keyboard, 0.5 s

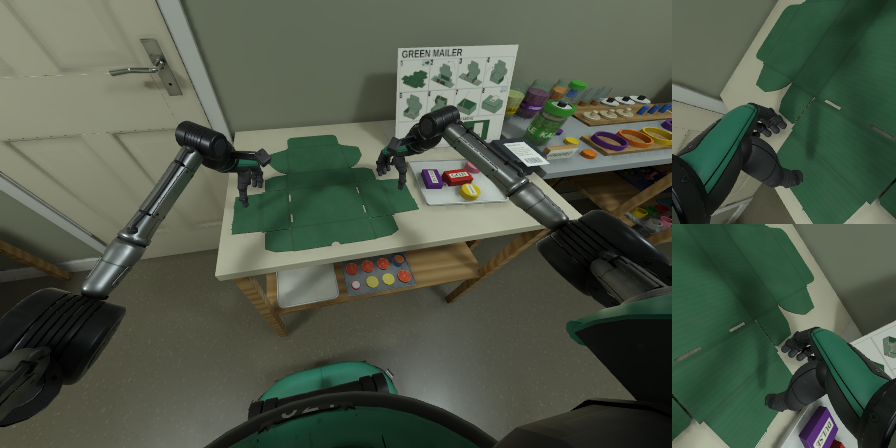R 175 443 514, 11 99 -9, -51 14 85, 70, tips 15 4 125, 21 89 125, 4 89 125, -12 90 122, -28 92 108. L -219 441 441, -8 99 -11, -14 -12 -98, 70, tips 15 -4 125, 21 -89 126, 4 -89 125, -12 -90 122, -28 -92 108. Base. Head -11 45. Camera 477, 2 79 61, 100 -3 0

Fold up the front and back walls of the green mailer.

R> a26 f14 s30 e1 L> a17 f14 s29 e1
